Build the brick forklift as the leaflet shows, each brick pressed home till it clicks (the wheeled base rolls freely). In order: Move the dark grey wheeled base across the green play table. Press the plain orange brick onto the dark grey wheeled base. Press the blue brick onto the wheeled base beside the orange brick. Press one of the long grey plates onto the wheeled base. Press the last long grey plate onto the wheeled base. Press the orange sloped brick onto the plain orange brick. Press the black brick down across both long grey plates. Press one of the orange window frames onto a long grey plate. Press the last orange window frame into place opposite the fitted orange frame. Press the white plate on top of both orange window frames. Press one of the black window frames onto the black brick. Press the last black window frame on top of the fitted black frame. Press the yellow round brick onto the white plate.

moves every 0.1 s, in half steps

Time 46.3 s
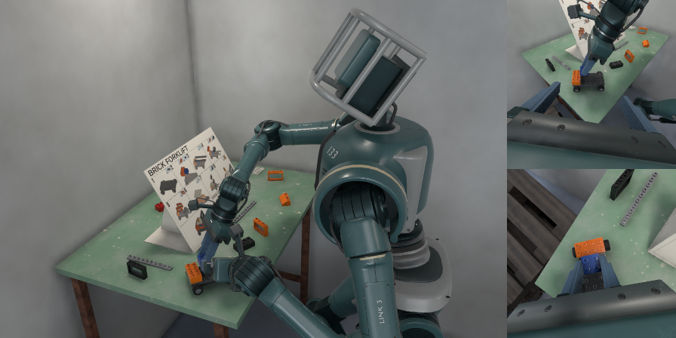C526 R460687489459590484463500593031e509625567 L478664454470549581595520524110e554673379

R500508500
hold
hold
R500500500
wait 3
R500504500
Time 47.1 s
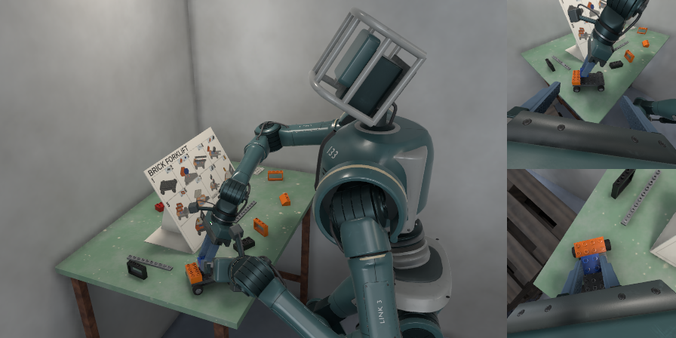C526 R460688489459590483463500593031e509626567 L478664454470549581595520524110e554673379

R500510500
R500516500
R500516500
R500516500
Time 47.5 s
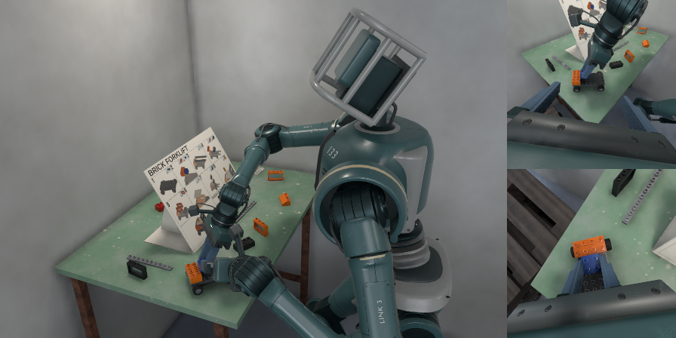C526 R460691489459590483463500593031e509627567 L478664454470549581595520524110e554673379

R498514501e499500496
R498510501
R498506501
hold
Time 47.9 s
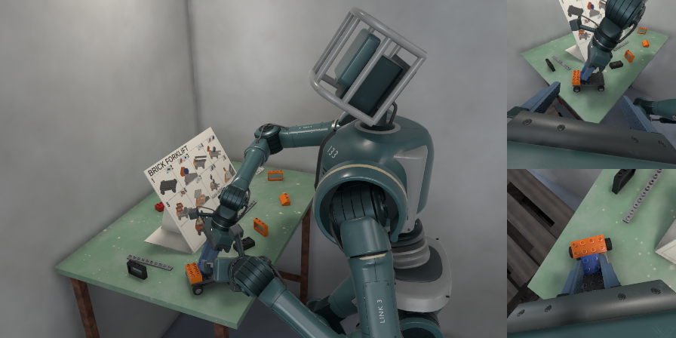C526 R459693489459590483463500593031e509628566 L478664454470549581595520524110e554672379

hold
hold
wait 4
R500502500
R500504500
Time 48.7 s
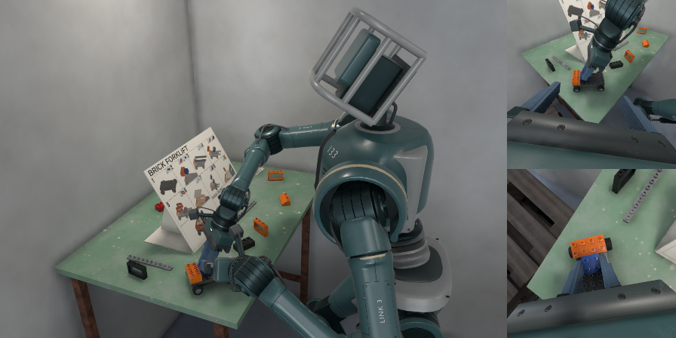C526 R459693489459590483463500593031e509628566 L478664454470549582595520524110e554672379

R500506500
hold
R498504501
hold
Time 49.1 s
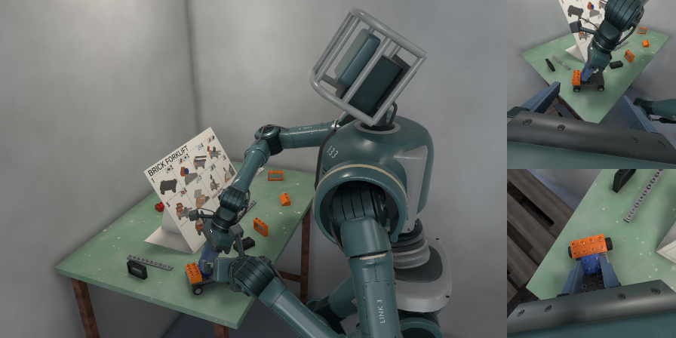C526 R459694489459590483462500593031e509628566 L478664454470549581595520524110e554672379

R500504500
R502504499
hold
R500506500
